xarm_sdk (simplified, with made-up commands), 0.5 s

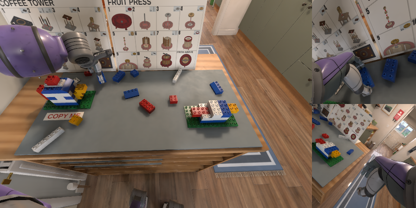R 448 -384 161, 0 0 -100, 88 48 0, 40, tips 15 19 124, 23 74 125, 6 75 125, -10 40 66. L 511 388 42, 0 0 -100, -75 -66 0, 58, tips 15 -10 125, 24 -84 125, 6 -84 125, -10 -41 59. Base. Head 15 55. Camera 158 19 436, 55 15 -82, 26 -96 0
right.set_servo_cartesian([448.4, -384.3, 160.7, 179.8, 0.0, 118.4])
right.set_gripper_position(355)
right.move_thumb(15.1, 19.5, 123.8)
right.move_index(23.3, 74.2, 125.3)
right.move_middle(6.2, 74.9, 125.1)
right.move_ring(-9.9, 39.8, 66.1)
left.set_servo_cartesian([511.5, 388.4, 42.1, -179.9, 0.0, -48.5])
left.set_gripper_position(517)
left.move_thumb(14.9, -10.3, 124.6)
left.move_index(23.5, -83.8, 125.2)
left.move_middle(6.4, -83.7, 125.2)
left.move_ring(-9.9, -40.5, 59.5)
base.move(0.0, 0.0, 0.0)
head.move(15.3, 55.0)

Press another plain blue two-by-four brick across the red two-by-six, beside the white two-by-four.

right.set_servo_cartesian([448.4, -384.7, 160.5, 179.9, 0.0, 118.4])
right.set_gripper_position(358)
right.move_thumb(15.3, 19.7, 124.0)
right.move_index(23.3, 74.4, 125.3)
right.move_middle(6.2, 75.1, 125.1)
right.move_ring(-9.9, 39.6, 66.1)
left.set_servo_cartesian([496.5, 287.3, 70.3, -179.8, -0.1, -53.7])
left.set_gripper_position(388)
left.move_thumb(15.8, -29.7, 122.3)
left.move_index(22.7, -74.1, 124.5)
left.move_middle(6.3, -74.4, 123.4)
left.move_ring(-9.9, -41.5, 57.0)
base.move(0.0, -0.1, 0.0)
